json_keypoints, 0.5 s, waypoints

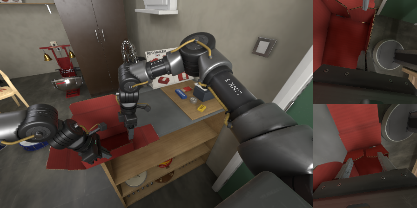R 549 -96 936, -2 14 -99, -100 3 2, 74. L 484 19 906, -1 -42 -91, -100 2 0, 3. Base. Camera 127 -38 1418, 71 -35 -62, -44 -90 0
{"right": {"points": [550.9, -113.5, 1054.8, 595.5, -97.6, 935.0, 502.0, -95.0, 937.1]}, "left": {"points": [485.0, 68.9, 1014.9, 473.0, 19.0, 905.9, 495.7, 18.5, 906.0]}, "base": [0.0, 0.0, 0.000]}

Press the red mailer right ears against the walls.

{"right": {"points": [547.3, -104.6, 1048.1, 594.1, -89.4, 929.0, 500.4, -86.9, 929.4]}, "left": {"points": [486.1, 69.4, 1014.7, 475.0, 18.9, 906.0, 495.2, 18.4, 906.0]}}
